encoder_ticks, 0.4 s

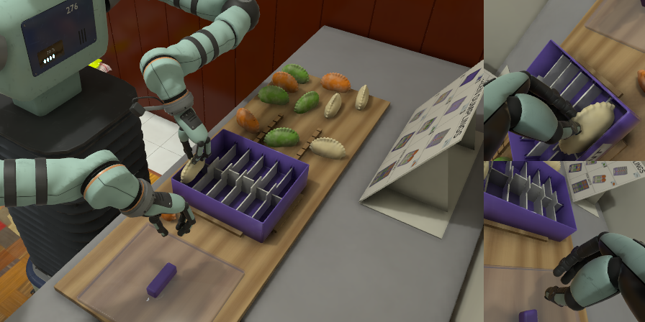R joints 77 70 -78 105 100 -44 11, 517 -181 127, 0 0 -100, 62 78 0, 15, tips 13 26 105, 18 53 106, 3 53 105. L joints 79 34 -73 116 84 -114 131, 426 9 117, -12 2 -99, -99 4 12, 1, tips 13 -32 105, 18 -46 106, 3 -45 105. Torso joints 245. Base. Camera 928 -603 842, -38 62 -68, 85 53 1
2923,2847,1156,3238,3186,1544,2174,15,13,26,105,18,53,106,3,53,105,2942,2438,1212,3369,3004,755,3533,1,13,-32,105,18,-46,106,3,-45,105,245,0,0,2048

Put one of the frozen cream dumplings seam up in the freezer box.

2924,2848,1156,3239,3186,1543,2175,15,13,26,104,18,53,106,3,52,105,2890,2420,1197,3346,2929,780,3510,0,14,-36,103,18,-43,105,4,-44,104,245,0,0,2048
